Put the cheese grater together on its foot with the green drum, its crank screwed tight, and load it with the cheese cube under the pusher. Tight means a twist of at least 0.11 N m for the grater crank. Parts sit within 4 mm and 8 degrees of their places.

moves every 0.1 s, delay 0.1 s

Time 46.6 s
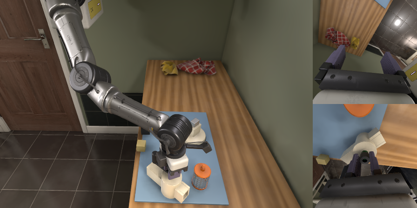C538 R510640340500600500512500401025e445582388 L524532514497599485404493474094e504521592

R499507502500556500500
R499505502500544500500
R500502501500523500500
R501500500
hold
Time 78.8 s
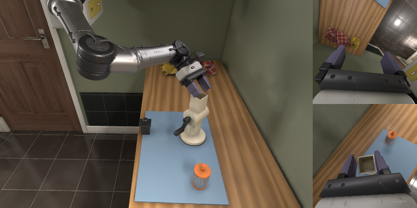C538 R542604401552560440424500435048e454559381 L524532514497599485404493474094e504521592

R478499504
R463505506500499500500
R453512508500499500500
R448518510
R448521510500499501500
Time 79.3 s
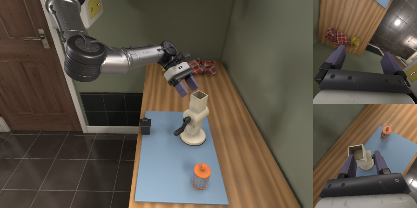C538 R525607404553560441426500433048e443558375 L524532514497599485404493474094e504521592

R450524509
R451526509501499500500
R451528509501499500500
R453530509500499501500e486505497
R457534508500499501500
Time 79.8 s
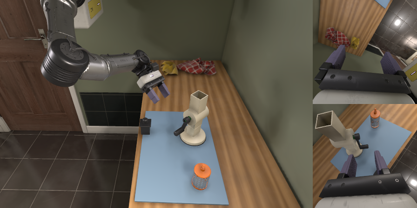C538 R499620409554561442427501432048e433561372 L524532514497599485404493474094e504521592

R462537507
R472534505500499500500
R484527503
R495516501
hold
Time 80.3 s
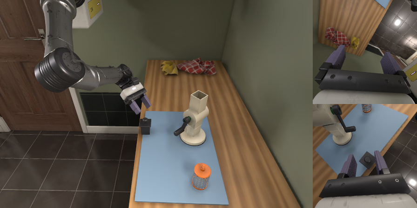C538 R484636412555561443428500431048e430567374 L524532514497599485404493474094e504521592

hold
hold
hold
R503508497
R506517494500500501500
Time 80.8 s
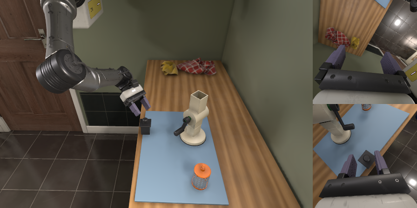C538 R485638412555561443428500431048e430567374 L524532514497599485404493474094e504521592

R507519494
R506516495
R504513495
R503511496
R502507498
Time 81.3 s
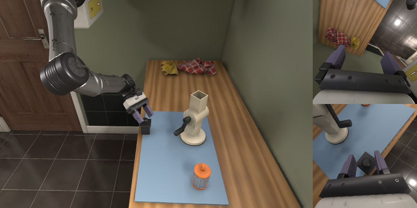C538 R488646409554561443428499431048e431570376 L524532514497599485404493474094e504521592

hold
hold
hold
R500500500501500500460
R500500500500500500460
R500500500500500500460
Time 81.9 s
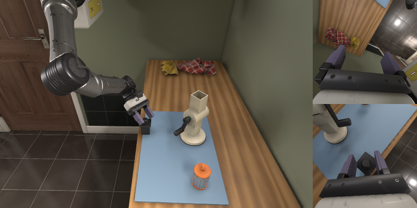C538 R488647409554562443428500431045e431571376 L524532514497599485404493474094e504521592

R500500500500500500460
R500500500500500500464
hold
hold
hold
R500493500
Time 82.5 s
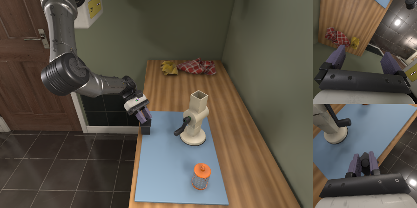C538 R488647409554562443428500431023e431571376 L524532514497599485404493474094e504521592

R500481500
R503464499
R506448498
R512439498500497500500
R516438498500493500500
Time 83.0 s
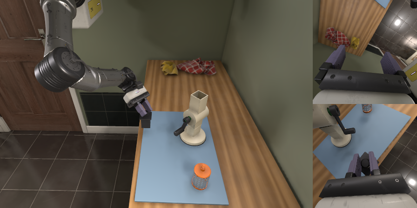C538 R489630409555562444428500430023e429560371 L524532514497599485404493474094e504521592

R523440498500489499500
R529443497500485499500
R537447497500481500500
R543452497500477500500
R549458497500474499500
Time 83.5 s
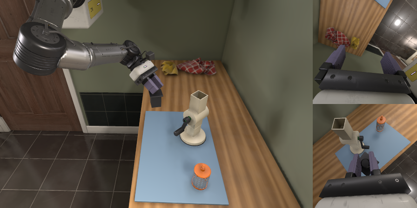C538 R504600407567562460449500414023e424543366 L524532514497599485404493474094e504521592

R554465496500473499500
R558474495500474500500
R561482494501478500500
R555491494501485499500e526506506
R542501495500493499500e528507508
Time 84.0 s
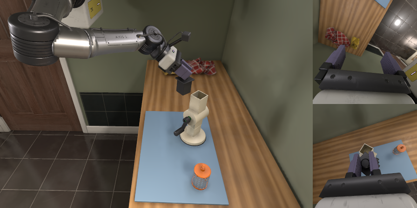C538 R534585404578562492490500401023e430542367 L524532514497599485404494474094e504521592

R526506497
R511506499
hold
hold
hold
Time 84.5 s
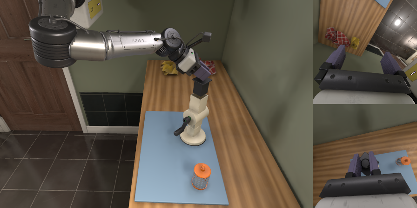C538 R543586403579562495493500400023e435543369 L524532514497599485404493474094e504521592

hold
R500501500
R500503500501499500500
R500505499
R500506499
R500506500
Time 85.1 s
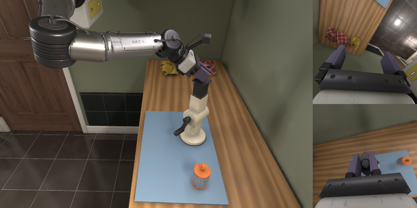C538 R543588403579562496494501400023e435544369 L524532514497599485404493474094e504521592

R500506500
R500506500
R500506500
R500506500
R500506500
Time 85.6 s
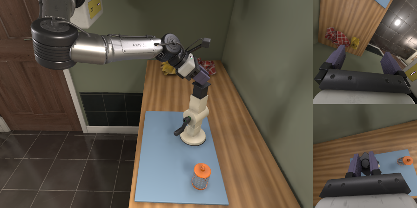C538 R543591403579562496494501400023e435545369 L524532514497599485404493474094e504521592

R500505500
R500505500
R500506500
R500506500
R500506500
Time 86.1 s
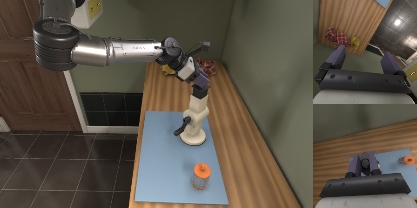C538 R543594403579562496494501400023e436546369 L524532514497599485404493474094e504521592

R500506500
R500506500
R500505500
R500503500
hold
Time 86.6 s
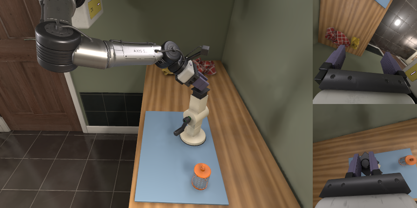C538 R543597403579562496494501400023e436547369 L524532514497599485404493474094e504521592

hold
R500500500
hold
hold
hold
R500500500500500500525
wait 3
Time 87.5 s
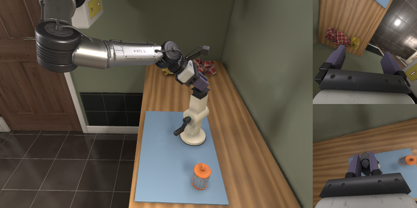C538 R543597403579562496494501400031e436547369 L524532514497599485404493474094e504521592

hold
hold
hold
hold
R498497500
R493490501
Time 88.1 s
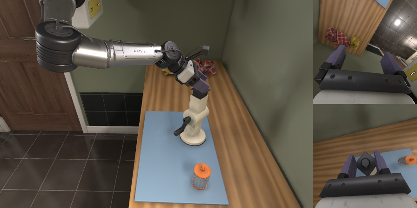C538 R543596403579562496494501400048e436547369 L524532514497599485404493474094e504521592

R487480501
R480468500
R475460500
R472458501
R473463502
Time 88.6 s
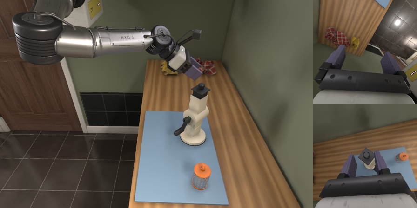C538 R532580404579562496494501400048e425538366 L524532514497599485404493474094e504521592

R478470501
R485481501
R493491501
hold
hold
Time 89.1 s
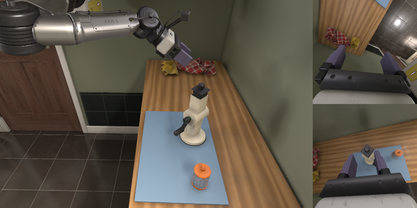C538 R525571404579562496494501400048e419534365 L524532514497599485404493474094e504521592

hold
hold
R500500500
hold
hold
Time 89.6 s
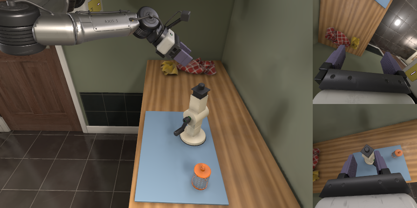C538 R525571404579562496494501400048e419534365 L524532514497599485404493474094e504521592

hold
hold
hold
hold
hold
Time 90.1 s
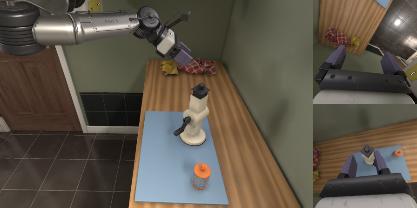C538 R525571404579562496494501400048e419534365 L524532514497599485404493474094e504521592

done
